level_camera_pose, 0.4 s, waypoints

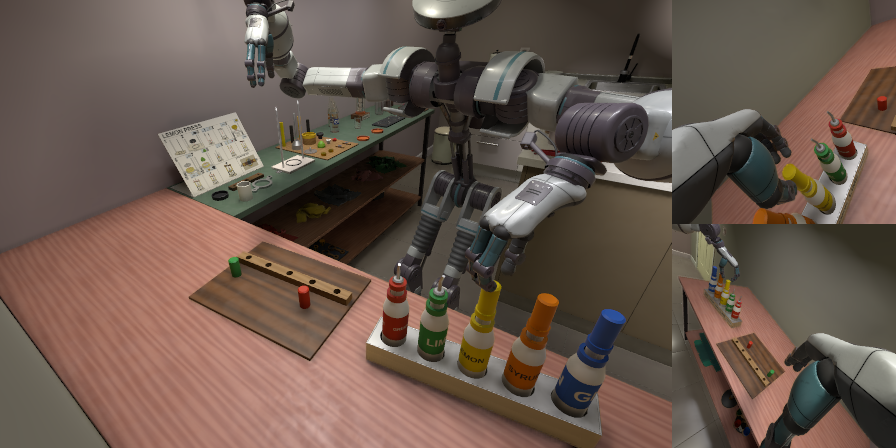R -228 161 1161, 0 100 0, -11 0 -99, 119, tips 21 -14 152, 30 130 154, 6 130 155. L 252 377 450, -5 100 -3, 86 6 50, 39, tips 21 -28 153, 34 -87 155, 9 -88 155. Base. Camera 677, -2 52 85, 100 4 0
R443540540500600500489500401119t500500500i500500500m500500500 L563594363495600497586506550039t500500500i500500500m500500500 B500500500

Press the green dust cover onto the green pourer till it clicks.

R443540540501600500489500401119 L550585371495600497586506550039t500500499i499499501 B499500500
